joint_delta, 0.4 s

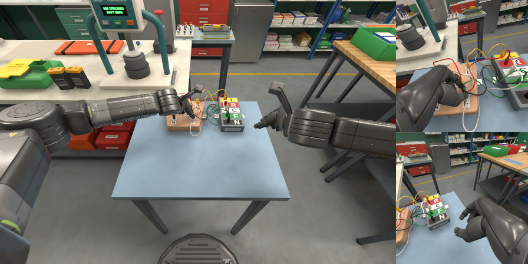R joints 86 62 -94 135 -145 81 -44, 452 -210 162, 40 41 -82, 70 -72 -1, 11, tips 15 28 125, 15 65 125, 7 43 74, -10 40 66, -21 39 59. L joints 80 26 -95 87 41 -54 103, 592 24 66, 11 -41 -90, -97 -26 -1, 0, tips 15 -37 125, 16 -57 126, 7 -44 69, -9 -40 61, -21 -40 56. Torso joints 350. Base. Head 0 49. Camera 74 -1 558, 65 0 -76, 0 -100 0

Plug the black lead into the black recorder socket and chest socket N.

R501499501498503500498500t500500500i500500500m500500500r500500500l501500500 L489501488495485513511500t506461479i509540476m500500496r499500496l500499497 T499 B500500500 E499500
